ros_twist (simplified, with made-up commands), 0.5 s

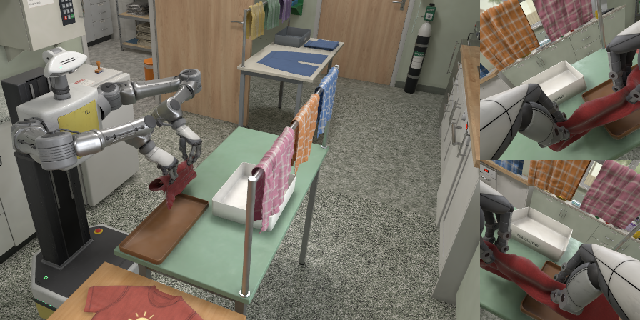R 574 -26 947, 4 18 -98, 100 -1 4, 0, tips 16 36 133, 25 50 134, 4 51 136, -12 57 130. L 574 116 947, 3 -18 -98, -100 0 -3, 0, tips 16 -38 136, 26 -55 136, 9 -55 136, -11 -53 132. Base. Camera 1327 -1171 1847, -32 79 -51, 92 40 4

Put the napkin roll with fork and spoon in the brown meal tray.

right_twist: {linear: {x: 0.000, y: -0.001, z: 0.000}, angular: {x: 0.00, y: 0.00, z: 0.00}}
right_gripper: {position: 0.000}
right_thumb: {thumb_x: 0.000, thumb_y: 0.000, thumb_z: 0.000}
right_index: {index_x: 0.000, index_y: 0.000, index_z: 0.000}
right_middle: {middle_x: 0.000, middle_y: 0.000, middle_z: 0.000}
right_ring: {ring_x: 0.000, ring_y: 0.000, ring_z: 0.000}
left_twist: {linear: {x: 0.000, y: -0.001, z: 0.000}, angular: {x: 0.00, y: 0.00, z: 0.00}}
left_gripper: {position: 0.000}
left_thumb: {thumb_x: 0.000, thumb_y: 0.000, thumb_z: 0.000}
left_index: {index_x: 0.000, index_y: 0.000, index_z: 0.000}
left_middle: {middle_x: 0.000, middle_y: 0.000, middle_z: 0.000}
left_ring: {ring_x: 0.000, ring_y: 0.000, ring_z: 0.000}
cmd_vel: {linear: {x: -0.002, y: -0.045}, angular: {z: -0.004}}
